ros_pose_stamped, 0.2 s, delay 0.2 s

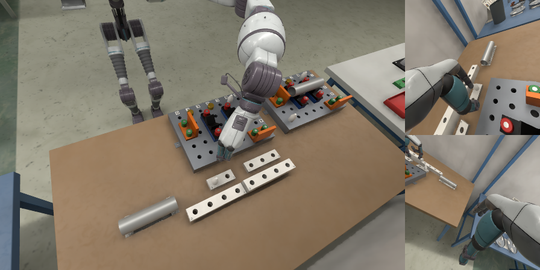R 543 -404 317, 0 0 -100, 100 0 0, 119, tips 21 -14 152, 30 130 154, 6 130 155. L 955 179 126, 2 -3 -100, -71 70 -3, 22, tips 21 -28 153, 22 -88 155, 9 -54 93. Base. Camera 1169 -41 674, -45 27 -85, 38 92 9
right_pose: {position: {x: 0.5431, y: -0.4042, z: 0.3171}, orientation: {x: 0.707, y: 0.707, z: 0.000, w: 0.002}}
right_gripper: {position: 0.1190}
right_thumb: {thumb_x: 0.0213, thumb_y: -0.0136, thumb_z: 0.1519}
right_index: {index_x: 0.0299, index_y: 0.1296, index_z: 0.1536}
right_middle: {middle_x: 0.0058, middle_y: 0.1303, middle_z: 0.1545}
left_pose: {position: {x: 0.9554, y: 0.1792, z: 0.1262}, orientation: {x: -0.387, y: 0.922, z: -0.017, w: 0.003}}
left_gripper: {position: 0.0221}
left_thumb: {thumb_x: 0.0211, thumb_y: -0.0284, thumb_z: 0.1529}
left_index: {index_x: 0.0221, index_y: -0.0880, index_z: 0.1548}
left_middle: {middle_x: 0.0090, middle_y: -0.0538, middle_z: 0.0928}
base: {forward: 0.0000, left: 0.0000, turn_left: 0.000}

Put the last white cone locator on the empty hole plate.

right_pose: {position: {x: 0.5425, y: -0.4041, z: 0.3156}, orientation: {x: 0.707, y: 0.707, z: 0.001, w: 0.001}}
right_thumb: {thumb_x: 0.0212, thumb_y: -0.0135, thumb_z: 0.1519}
right_index: {index_x: 0.0300, index_y: 0.1295, index_z: 0.1536}
right_middle: {middle_x: 0.0057, middle_y: 0.1302, middle_z: 0.1545}
left_pose: {position: {x: 1.0145, y: 0.1385, z: 0.0865}, orientation: {x: -0.420, y: 0.907, z: -0.018, w: 0.008}}
left_gripper: {position: 0.0224}
left_thumb: {thumb_x: 0.0219, thumb_y: -0.0286, thumb_z: 0.1530}
left_index: {index_x: 0.0217, index_y: -0.0883, index_z: 0.1547}
left_middle: {middle_x: 0.0090, middle_y: -0.0539, middle_z: 0.0930}
base: {forward: 0.0000, left: 0.0001, turn_left: 0.000}
